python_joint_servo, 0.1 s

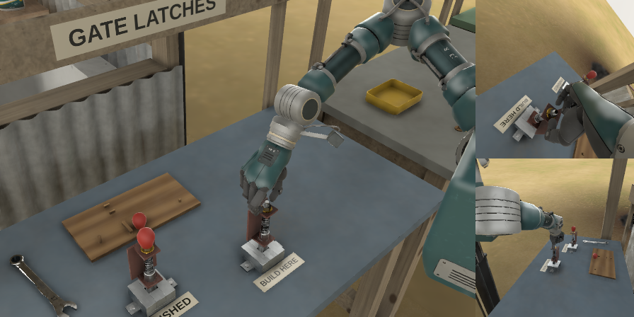R joints 112 36 -120 117 111 -31 -19, 421 33 154, 0 0 -100, 8 100 0, 17, tips 17 24 107, 17 70 108, 7 43 74, -10 40 66, -22 39 59. Torso joints 724. Base. Camera 103 683 837, 41 -68 -61, -84 -55 5
arm.servo_j([1.950, 0.631, -2.099, 2.048, 1.933, -0.545, -0.337])
arm.gripper.move(0.017)
arm.move_thumb(0.017, 0.024, 0.107)
arm.move_index(0.017, 0.070, 0.108)
arm.move_middle(0.007, 0.043, 0.074)
arm.move_ring(-0.010, 0.040, 0.066)
arm.move_little(-0.022, 0.039, 0.059)
torso.move(0.724)
base.move(0.000, 0.000, 0.000)

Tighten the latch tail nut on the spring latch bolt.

arm.servo_j([1.728, 0.649, -1.837, 1.927, 2.062, -0.840, -0.750])
arm.move_ring(-0.010, 0.040, 0.065)
arm.move_little(-0.022, 0.039, 0.060)
